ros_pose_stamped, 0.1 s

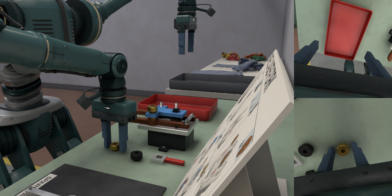R 387 -117 11, 0 0 -100, -99 14 0, 41. L 458 299 231, 0 0 -100, 0 -100 0, 110. Base. Camera 727 -672 294, -40 89 -24, 91 40 -2
right_pose: {position: {x: 0.3869, y: -0.1166, z: 0.0109}, orientation: {x: 0.654, y: -0.756, z: 0.000, w: 0.002}}
right_gripper: {position: 0.0406}
left_pose: {position: {x: 0.4582, y: 0.2993, z: 0.2312}, orientation: {x: -1.000, y: -0.001, z: 0.000, w: 0.000}}
left_gripper: {position: 0.1100}
base: {forward: 0.0000, left: 0.0000, turn_left: 0.000}

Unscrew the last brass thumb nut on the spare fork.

right_pose: {position: {x: 0.3869, y: -0.1166, z: 0.0119}, orientation: {x: 0.655, y: -0.756, z: -0.001, w: 0.003}}
right_gripper: {position: 0.0422}
left_pose: {position: {x: 0.4582, y: 0.2994, z: 0.2313}, orientation: {x: -1.000, y: -0.001, z: 0.000, w: 0.000}}
base: {forward: -0.0001, left: -0.0002, turn_left: 0.000}
